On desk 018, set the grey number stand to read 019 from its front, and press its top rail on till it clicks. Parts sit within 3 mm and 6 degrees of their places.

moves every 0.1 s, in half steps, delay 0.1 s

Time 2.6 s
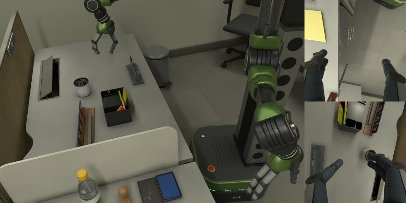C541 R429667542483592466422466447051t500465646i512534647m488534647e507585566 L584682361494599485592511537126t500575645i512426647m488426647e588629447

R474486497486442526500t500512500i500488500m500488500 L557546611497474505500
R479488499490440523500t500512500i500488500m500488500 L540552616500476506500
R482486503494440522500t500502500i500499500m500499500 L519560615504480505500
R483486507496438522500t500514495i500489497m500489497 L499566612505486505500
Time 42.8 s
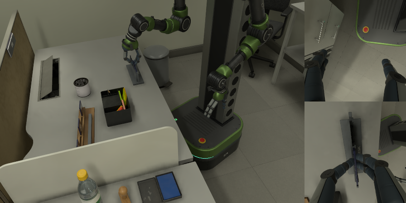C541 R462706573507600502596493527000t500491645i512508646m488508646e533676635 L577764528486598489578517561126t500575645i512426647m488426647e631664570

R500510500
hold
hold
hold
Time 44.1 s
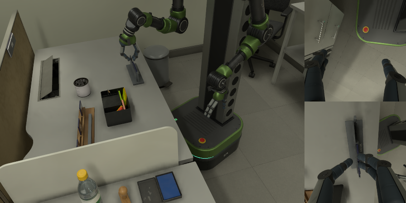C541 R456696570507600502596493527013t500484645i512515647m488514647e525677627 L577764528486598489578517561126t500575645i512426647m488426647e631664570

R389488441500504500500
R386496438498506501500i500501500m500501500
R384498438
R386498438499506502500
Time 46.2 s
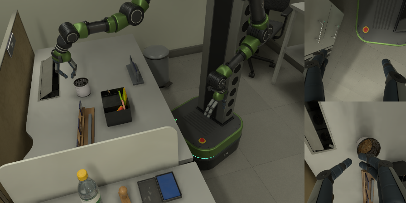C541 R382694530506600501598494517015t500483645i512516647m488516647e466639584 L577764528486598489578517561126t500575645i512426647m488426647e631664570

B503508500
B507517500
R503498497 B511526500
B514534499
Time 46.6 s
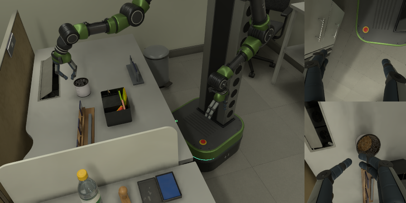C541 R384694524506600500598494517015t500483645i512516647m488516647e468639577 L579763522486598489578518561126t500575645i512426647m488426647e633664564

B517541499
B520547500
B522553500
B523557499
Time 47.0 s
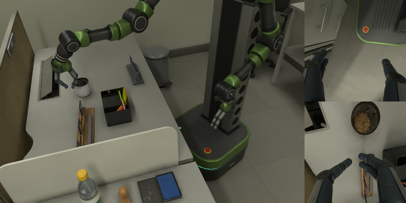C541 R389694503506600500598494517015t500483645i512516647m488516647e473639556 L585764500486598489578517561126t500575645i512426647m488426647e639664542

B525560499
B526562499
B526563499
B526562499
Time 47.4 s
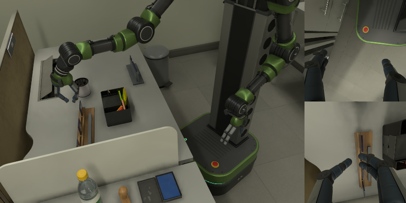C541 R397694475506600501598494516015t500483645i512516647m488516647e481639528 L593764472486598489578517560126t500575645i512426647m488426647e646664514

B525561500
B524558500
B522554499
B520548499
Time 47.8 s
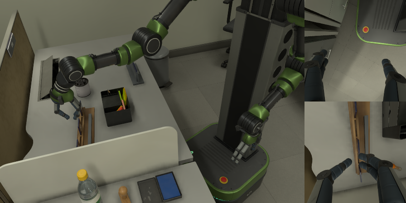C541 R405694448506600501599494516015t500483645i512516647m488516647e489639502 L600764445486598490578517560126t500575645i512426647m488426647e654664487

B518542500
B515535500
B511528500
B508519500
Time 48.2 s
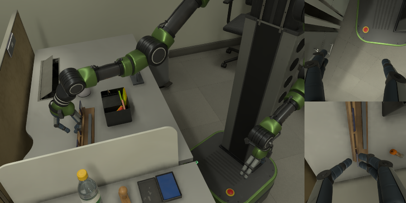C541 R409694431506600501599494516015t500483645i512516647m488516647e493639485 L604764428486599490578517560126t500575645i512426647m488426647e658664470

B505510500
hold
hold
hold
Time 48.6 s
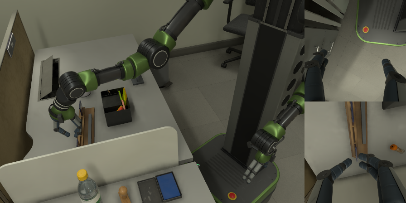C541 R410694429506600501599494516015t500483645i512516647m488516647e494639482 L605764426486598489578517560126t500575645i512426647m488426647e659664467

hold
hold
R509502494
R514508490
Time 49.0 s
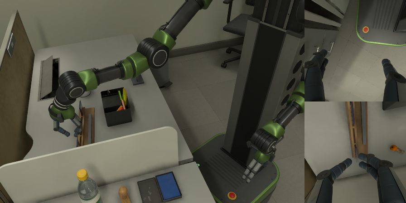C541 R410694429506600501599494516015t500483645i512516647m488516647e494639482 L605764426486598489578517560126t500575645i512426647m488426647e659664468

R516522489502498499500
R514536492
R509540495
R506534498
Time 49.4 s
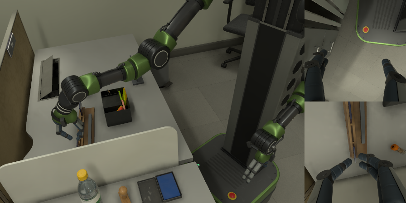C541 R412700427506600502598493517015t500483645i512516647m488516647e495639481 L605764426486598489578517560126t500575645i512426647m488426647e659664467

hold
R502508501
hold
hold
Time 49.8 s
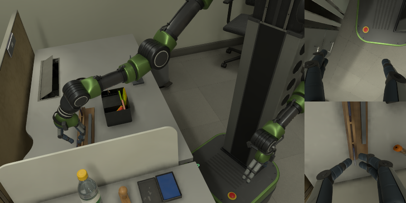C541 R412702427506600501598494517015t500483645i512516647m488516647e495639481 L605764426486598489578517560126t500575645i512426647m488426647e659664467

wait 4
R501496504
hold
hold
R502498501
hold
hold
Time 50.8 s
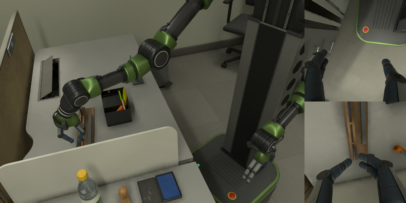C541 R412702427506600501598494517015t500483645i512516647m488516647e495639481 L605764426486598489578517560126t500575645i512426647m488426647e659664467

R501504498
R501512498
R501522496
R501528498
R502528499
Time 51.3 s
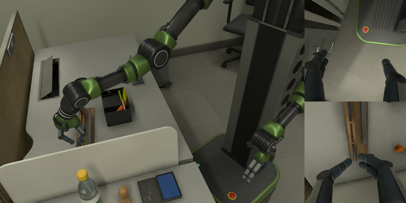C541 R412705427506600501598493517015t500483645i512516647m488516647e494638481 L605764426486598489578517560126t500575645i512426647m488426647e659664467

R502524501t500504500i500495500m500495500
R502516501498502501500t500505500
Rt500505500i500494500m500495500
Rt500505500i500494500m500494500
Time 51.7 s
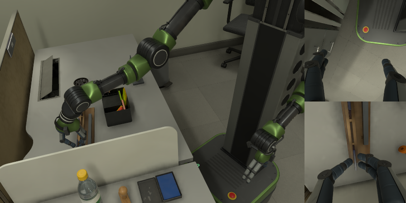C541 R412709426506600501598494516008t500487645i512512647m488512647e494637480 L605764426486598489578517560126t500575645i512426647m488426647e659664467

R502500501500500500500t500505500i500494500m500494500
Rt500503500i500494500m500494500
Rt500503499i500497499m500498499
Rt500507496i500495497m500495497
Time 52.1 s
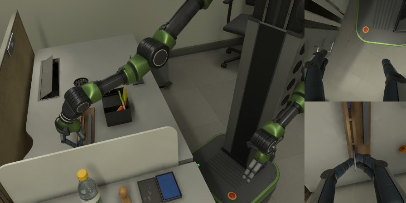C541 R412709426506600501598494516001t500489646i512508648m488508648e494637480 L605764426486598489578517560126t500575645i512426647m488426647e659664467

Rt500511494i500493495m500493495
R501492502i500492496m500492496
R501478502i500491496
R502456501m500491497
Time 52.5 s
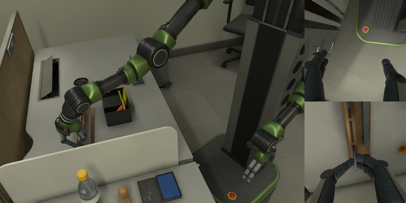C541 R412709426506600501598493516000t500491645i512508647m488508646e494638480 L605764426486598489578517560126t500575645i512426647m488426647e659664467

R502432501
R502408501
R502386501
R520388513
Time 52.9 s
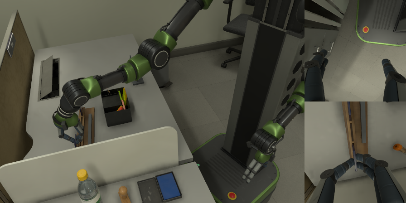C541 R412697426506600501599494516000t500491645i512508646m488508647e495639481 L605764426486598489578517560126t500575645i512426647m488426647e659664468

R548406531500498500500
R576438552502496499500
R596466565
R607486573501494498500
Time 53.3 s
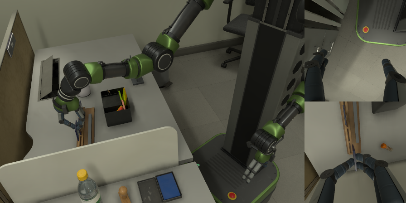C541 R420682432506600501598494517000t500491645i512508646m488508647e502649486 L605764426486598489578517560126t500575645i512426647m488426647e659664468

R612498575499494498500
R614500575499494498500
R614502575
R614500575501496498500
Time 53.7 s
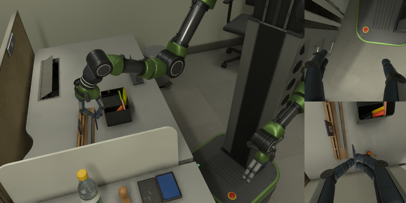C541 R438681444506600500598494520000t500491645i512508646m488508647e516663496 L605764426486598489578517560126t500575645i512426647m488426647e659664467

R612500575501494498500
R612500575
R612502575502494499500
R612502575
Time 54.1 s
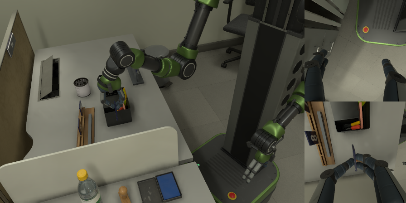C541 R457681457506600501597494523000t500491645i512508646m488508647e530671507 L605764426486598489578517560126t500575645i512426647m488426647e659664467

R611502573502496499500
R606500571499496498500
R596500565499494498500
R579500553
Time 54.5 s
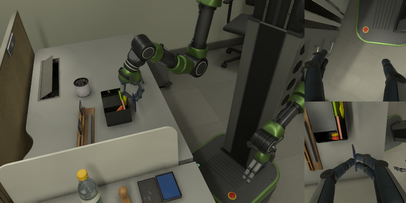C541 R475682469506600501597494526000t500491645i512508646m488508647e545676518 L605764426486598489578517560126t500575645i512426647m488426647e659665467

R560500540
R538500525
R520500513
hold
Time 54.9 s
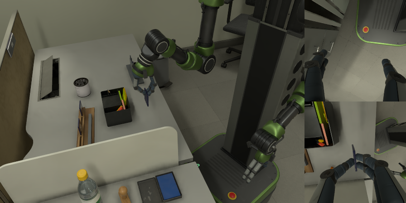C541 R485682475506600501596494527000t500491645i512508646m488508647e552676524 L605764426486598489578517560126t500575645i512426647m488426647e659664467

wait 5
R500500500
hold
hold
B499498500
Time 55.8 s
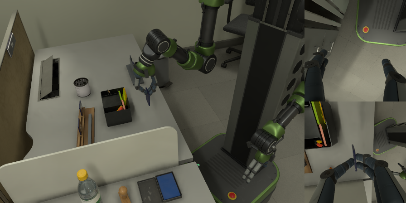C541 R485682475506600501596494527000t500491645i512508646m488508647e552676524 L605764426486598489578517560126t500575645i512426647m488426647e659664467

B497492500
B494484500
B490475500
B487467499
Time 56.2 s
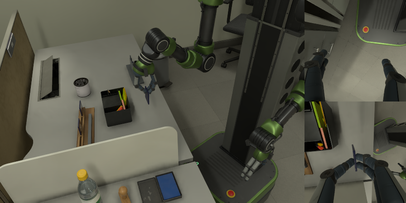C541 R484682481506600502596494527000t500491645i512508646m488508647e550676531 L603764432486599490578517560126t500575645i512426647m488426647e657664474

B484460499
B482454499
B480449500
B478444500
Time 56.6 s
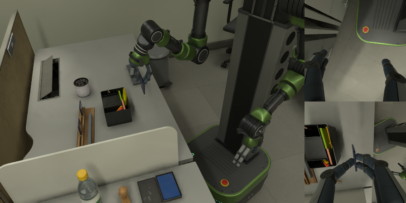C541 R478682502506600501596494527000t500491645i512508646m488508647e544676551 L597764453486598490578517560126t500575645i512426647m488426647e651664494

B476440499
B475438499
Rt500509497m500490496 B475437499
B475436499
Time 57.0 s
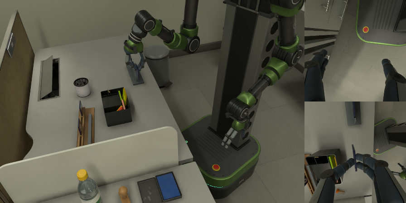C541 R470682531506600501596494527000t500491645i512508646m488508647e536676579 L589764481486598489578517560126t500575645i512426647m488426647e643664522

B475437499
B476439499
B477442499
B479446500
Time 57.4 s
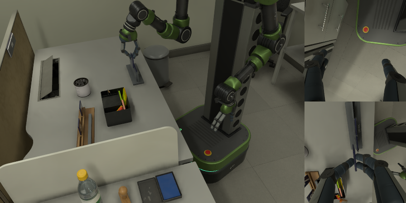C541 R462682559506600501596494526000t500491645i512508646m488508647e528676607 L581764509486598489579517559126t500575645i512426647m488426647e635664550

B481451500
B483457499
B485464499
B489471500
